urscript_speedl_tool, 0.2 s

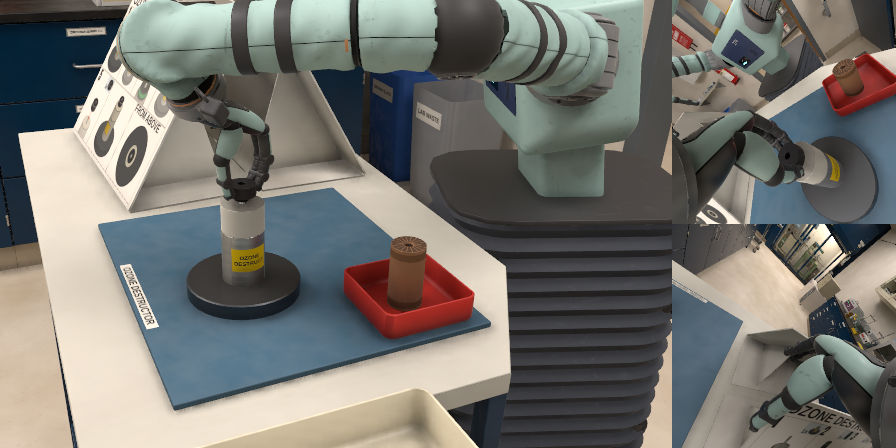R -82 227 1118, 0 100 0, -100 0 -6, 81, tips 13 -10 103, 18 89 104, 3 90 105. L -97 331 787, -1 100 1, -63 0 -78, 26, tips 12 -17 104, 18 -56 105, 3 -56 105. Base. Camera 1341, 1 43 90, 100 -3 0

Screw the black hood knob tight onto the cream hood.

speedl(in_tool([0.000, 0.000, 0.000, 0.00, 0.00, 0.00]), a=5) # right
rq_move(0) # right
set_thumb([0.000, 0.000, 0.000]) # right
set_index([0.000, 0.000, 0.000]) # right
set_middle([0.000, 0.000, 0.000]) # right
speedl(in_tool([0.007, 0.004, 0.000, -0.03, 0.01, 2.07]), a=5) # left
rq_move(219) # left
set_thumb([0.000, 0.000, 0.000]) # left
set_index([0.000, 0.000, 0.000]) # left
set_middle([0.000, 0.000, 0.000]) # left
set_base([0.000, 0.000, 0.00])
